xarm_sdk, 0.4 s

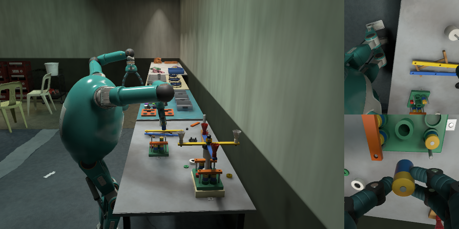R 360 -215 980, 12 -22 -97, 32 93 -17, 16, tips 0 -16 145, 12 18 147, -12 16 146. L 316 347 1133, 1 -20 -98, 97 -25 6, 126, tips 0 75 145, 12 -74 147, -12 -74 147. Base. Camera -191 -1666 1506, 37 88 -29, 92 -38 1
right.set_servo_cartesian([359.9, -215.2, 980.3, -170.0, 10.4, 163.0])
right.set_gripper_position(108)
right.move_thumb(0.0, -16.3, 144.7)
right.move_index(11.5, 17.6, 146.6)
right.move_middle(-11.5, 15.9, 146.3)
left.set_servo_cartesian([315.8, 346.9, 1132.9, 176.6, 11.0, 74.7])
left.set_gripper_position(850)
left.move_thumb(0.0, 75.1, 145.4)
left.move_index(11.5, -74.1, 146.5)
left.move_middle(-11.5, -74.1, 146.5)
base.move(0.0, 0.0, 0.0)

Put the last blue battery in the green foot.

right.set_servo_cartesian([328.4, -163.6, 924.7, -169.7, 10.1, 163.0])
right.set_gripper_position(10)
right.move_thumb(0.0, 8.2, 132.8)
right.move_index(11.5, -4.3, 137.7)
right.move_middle(-11.5, -4.0, 137.4)
left.set_servo_cartesian([315.8, 347.0, 1132.9, 176.5, 11.0, 74.7])
base.move(-0.1, -0.1, 0.0)
